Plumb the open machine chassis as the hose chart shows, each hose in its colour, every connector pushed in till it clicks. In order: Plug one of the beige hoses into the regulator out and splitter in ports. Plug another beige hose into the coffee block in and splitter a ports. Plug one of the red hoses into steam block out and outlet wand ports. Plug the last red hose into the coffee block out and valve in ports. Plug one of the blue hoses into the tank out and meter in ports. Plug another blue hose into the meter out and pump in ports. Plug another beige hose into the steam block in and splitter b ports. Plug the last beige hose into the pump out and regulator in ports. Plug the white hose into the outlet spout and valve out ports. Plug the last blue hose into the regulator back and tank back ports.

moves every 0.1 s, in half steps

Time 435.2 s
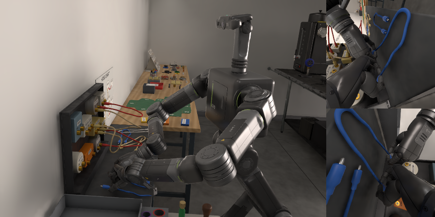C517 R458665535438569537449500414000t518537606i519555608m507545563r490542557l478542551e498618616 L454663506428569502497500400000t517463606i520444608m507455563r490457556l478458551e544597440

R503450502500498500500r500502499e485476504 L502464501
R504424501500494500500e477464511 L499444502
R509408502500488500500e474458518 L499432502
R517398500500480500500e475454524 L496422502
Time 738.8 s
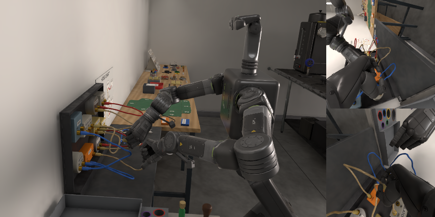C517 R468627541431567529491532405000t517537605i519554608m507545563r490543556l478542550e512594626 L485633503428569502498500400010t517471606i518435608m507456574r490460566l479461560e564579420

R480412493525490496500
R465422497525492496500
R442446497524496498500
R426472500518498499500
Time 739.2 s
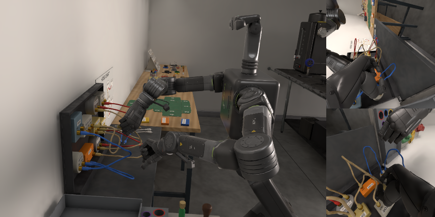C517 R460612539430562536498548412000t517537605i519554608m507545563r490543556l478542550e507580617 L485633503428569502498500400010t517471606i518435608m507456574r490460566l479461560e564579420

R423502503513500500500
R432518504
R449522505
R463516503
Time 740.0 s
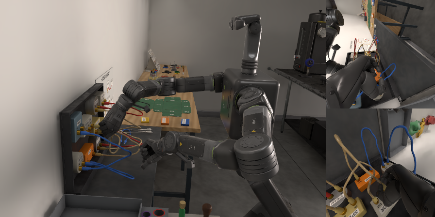C517 R442616540431560539498553415000t517537605i519554608m507545563r490543556l478542550e507580610 L485633503428569502498500400010t517471606i518435608m507456574r490460566l479461560e564579420

hold
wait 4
R504496501
hold
hold
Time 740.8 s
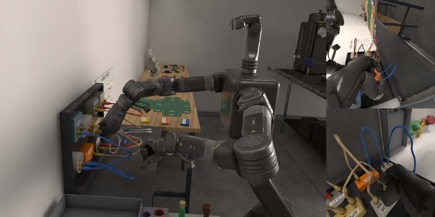C517 R442616540431560539498553415000t517537605i519554608m507545563r490543556l478542550e507580610 L485633503428569502498500400010t517471606i518435608m507456574r490460566l479461560e564579420

hold
R498498503500510493500e499486482
R495498504500518483500e500472470
R493498502498522479500e498464459
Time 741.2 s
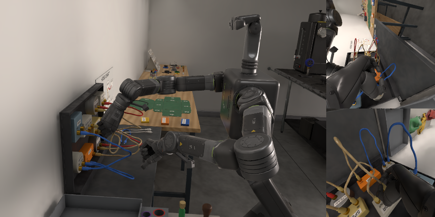C517 R441616540439565544495553415000t517537605i519554608m507545563r490543556l478542550e507577607 L485633504428569502498500400010t517471606i518435608m507456574r490460566l479461560e564579420

R493498502498522479500e501466458
R495498504499518482500
R498498503498514486500e503480472
hold
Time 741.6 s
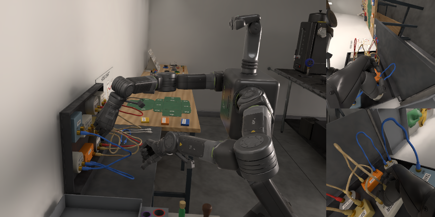C517 R440616541453572550491553416000t517537605i519554608m507545563r490543556l478542550e507572600 L485633503428570502498500400010t517471606i518435608m507456574r490460566l479461560e564579420

hold
hold
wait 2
R498500503
R495502504
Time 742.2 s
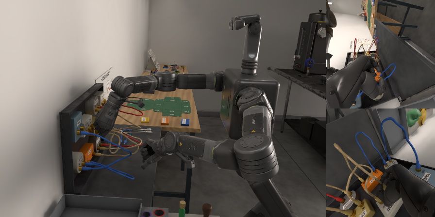C517 R440617541453572550491553416000t517537605i519554608m507545563r490543556l478542550e507571599 L485633503428569502498500400010t517471606i518435608m507456574r490460566l479461560e564579420

R493502502
R493500502
R493498502
R493496502
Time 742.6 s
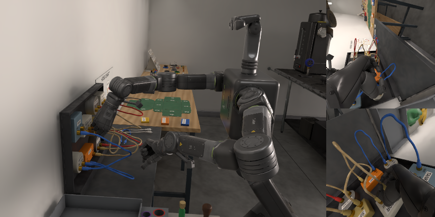C517 R438617541453572550491553416000t517537605i519554608m507545563r490543556l478542550e507571598 L485633503428569502498500400010t517471606i518435608m507456574r490460566l479461560e564579420

R494496501
R493494500
R492494501
R492494501
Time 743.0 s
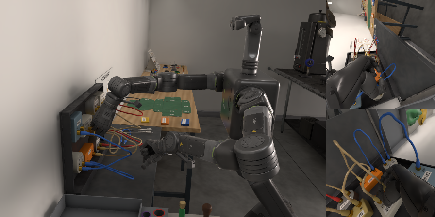C517 R437617540453572550491553416000t518537605i519553607m507545563r490543556l478542550e508571596 L486633503428569502498500400010t517471606i518435608m507456574r490460566l479461560e564579420

hold
hold
hold
hold
R494498508t503518490i504482488
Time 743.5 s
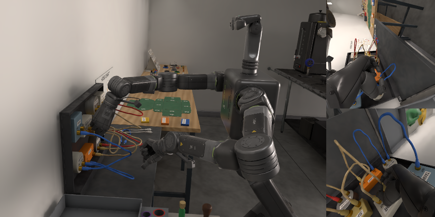C517 R437616540452572550491553416000t518537605i519553607m507545563r490543556l478542550e508571595 L486633503428569502498500400010t517471606i518435608m507456574r490460566l479461560e564579420

R494498511t503519489i504482487
R489498512
R484498511
R482498511i504482488
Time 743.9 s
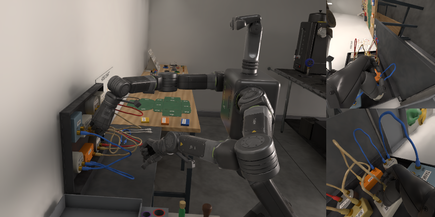C517 R437616541452572550491553416000t518538604i519553606m507545563r490543556l478542550e508571596 L486633504428569502498500400010t517471606i518435608m507456574r490460566l479461560e564579420

R480498510
hold
R483500510
hold
hold
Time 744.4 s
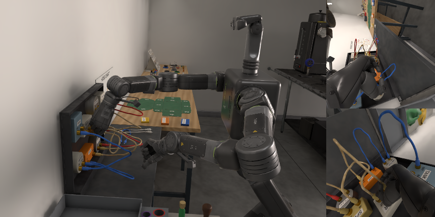C517 R436616541452572550492553415000t518538603i519553605m507545563r490543556l478542550e508571595 L486633503428569502498500400010t517471606i518435608m507456574r490460566l479461560e564579420

R483502512500504500500t502520490i504482489
R482506514
R476506515i504481489
R470504517
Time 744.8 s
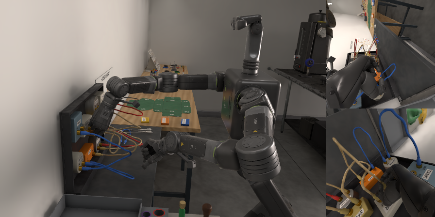C517 R435617541453572550491553416000t519538603i519553605m507545563r490543556l478542550e508571595 L486633503428569502498500400010t517471606i518435608m507456574r490460566l479461560e564579420

R464502518
R465504517
R467502518i504482489
R471500516
